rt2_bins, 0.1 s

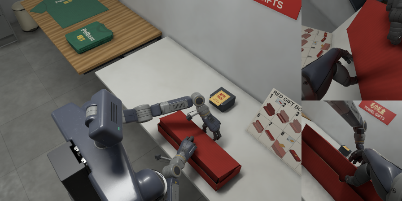R 451 -4 108, 56 25 -79, 72 32 61, 47, tips 14 17 124, 24 79 125, 6 79 125, -10 40 66, -22 39 59. L 611 -6 70, 1 -1 -100, -16 99 -1, 51, tips 14 -13 124, 24 -79 126, 6 -79 125, -10 -40 66, -21 -39 60. Base. Camera -103 -600 1382, 34 58 -74, 81 -58 -7

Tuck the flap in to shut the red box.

0 128 128 128 128 128 128 139 128 128 128 128 128 128 128 128 128 128 128 128 128 128 128 128 128 128 128 128 128 123 128 128 128 128 128 128 128 128 128 128 128 128 128 128 128 128 128 128
